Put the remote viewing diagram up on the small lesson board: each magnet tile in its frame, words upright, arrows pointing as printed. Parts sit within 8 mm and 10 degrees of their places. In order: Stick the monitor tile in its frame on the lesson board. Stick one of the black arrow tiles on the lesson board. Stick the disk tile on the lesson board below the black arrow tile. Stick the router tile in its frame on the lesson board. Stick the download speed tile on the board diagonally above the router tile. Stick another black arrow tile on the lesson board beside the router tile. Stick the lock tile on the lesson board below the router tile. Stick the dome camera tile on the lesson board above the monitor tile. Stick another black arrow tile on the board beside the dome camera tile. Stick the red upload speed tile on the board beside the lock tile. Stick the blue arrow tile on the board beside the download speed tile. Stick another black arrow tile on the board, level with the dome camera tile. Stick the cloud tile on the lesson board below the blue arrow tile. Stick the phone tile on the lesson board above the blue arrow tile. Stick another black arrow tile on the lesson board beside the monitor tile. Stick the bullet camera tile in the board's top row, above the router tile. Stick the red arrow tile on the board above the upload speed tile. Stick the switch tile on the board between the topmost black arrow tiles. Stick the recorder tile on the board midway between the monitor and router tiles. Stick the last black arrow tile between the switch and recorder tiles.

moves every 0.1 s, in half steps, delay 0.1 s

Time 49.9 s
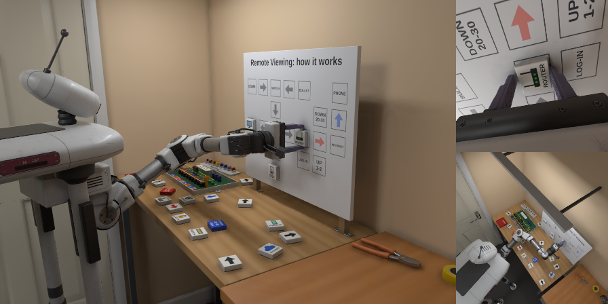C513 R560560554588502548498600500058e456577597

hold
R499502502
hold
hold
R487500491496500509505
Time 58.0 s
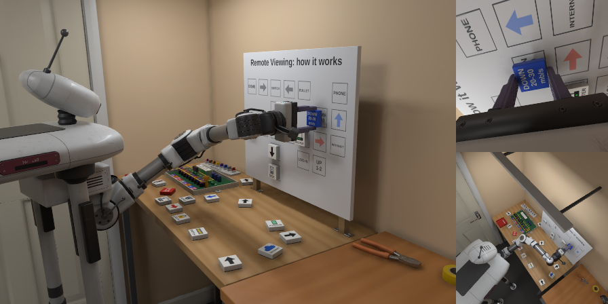C513 R566543536587500550499600501049e464569576

R512492502
R514496508
R512500507
R507500505
R505500504
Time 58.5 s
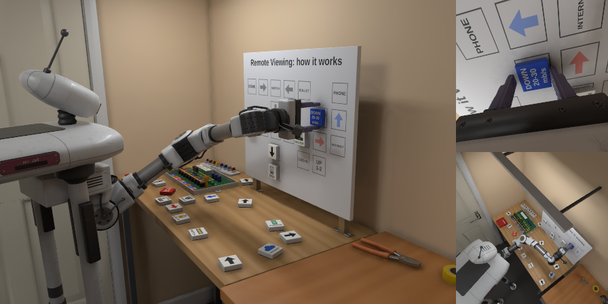C513 R569541537587501550499600500058e464569575

R505500504
R504504501
R502508501
R500506500
hold
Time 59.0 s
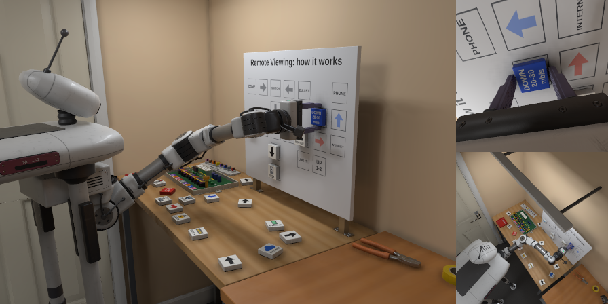C513 R570542538587501550499600500058e464570575

hold
hold
R486500492492500503510
R472502483482500508500
R463518475470500510500
R463540473465498512500
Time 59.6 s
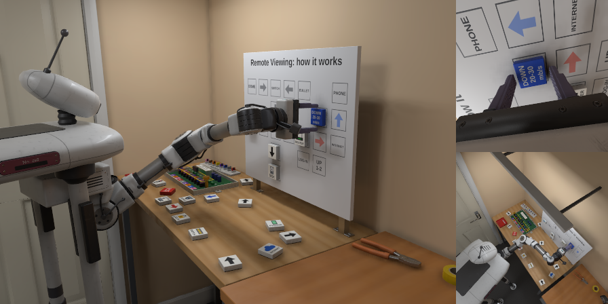C513 R567543536586506550496600494059e464569574

R471554476463496513500
R478556479463494513500
R484556481463492513500e521528485
R486556482465490514500e522530483
R486556482465490514500e521528485
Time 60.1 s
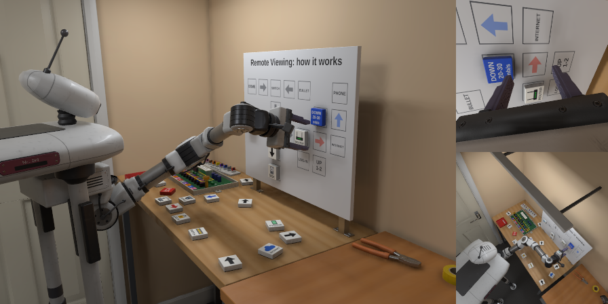C513 R559557529581534547486590459068e468574572

R485556483465488514500e518526486
R485556483466488515500e519528484
R487556484466486515500e517526485
R487556484466484515500e509512488
R487554484468484518500e505508491
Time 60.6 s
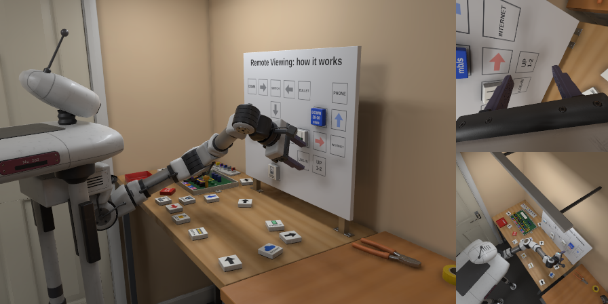C513 R555571525570558541482570431068e473581568

R488554482468484518500e505510493
R488556482468482516500e504506495
R487556484470480516500e501498496
R487552484471480519500e496492500
R487552484471480519500e498496499
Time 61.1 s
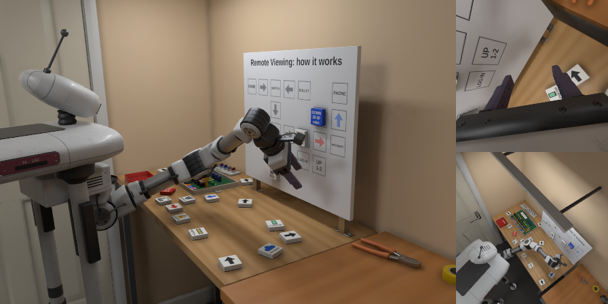C513 R552585521555577532485547413068e474583567

R487554484473478520500e501504498
R487556484473478520500e505508498
R488554482475478520500e503506499
R489552485475476520500e503508499
R489552485477476521500e503508497
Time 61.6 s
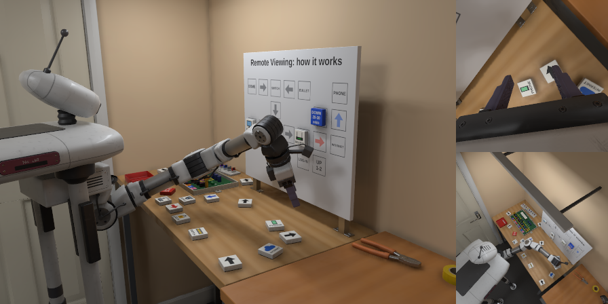C513 R548599517535591521498523403068e474583566

R488552487479476522500e505510498
R488552487481476523500e508516497
R488552487481476523500e508516497
R491552490482476523500e506518496
R492542493485478522500e506518496
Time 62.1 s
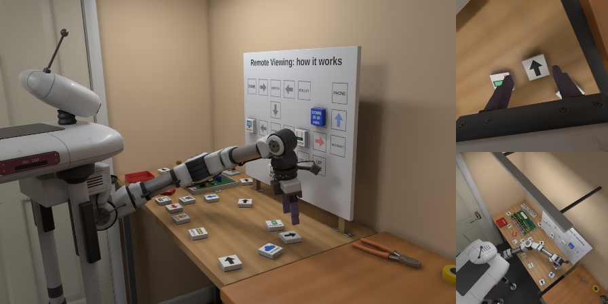C513 R545615513510599507520504402068e476586566

R494530493489482517500e504512495
R497516497495490509500e501504498
hold
R500500500
hold
R500504500
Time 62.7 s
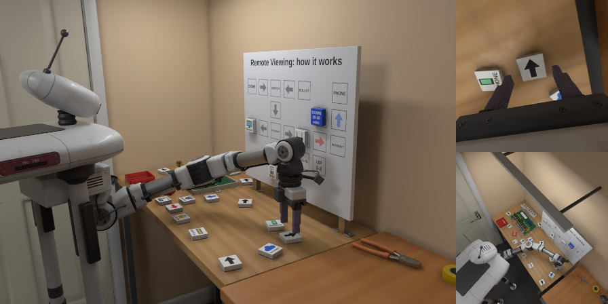C513 R544620512500600501530501405068e476589565

R500520500498500499500
R502538501
R502542501
R500532500500500500473
R500518500
